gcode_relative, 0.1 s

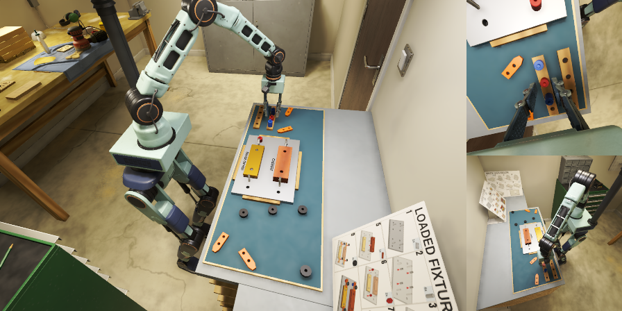R 429 362 67, 0 0 -100, -100 0 0, 38. Base. Camera 549 -608 786, -23 66 -72, 96 25 -8

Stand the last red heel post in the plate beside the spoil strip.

G91 G1 X-0.2 Y0.1 Z-5.9
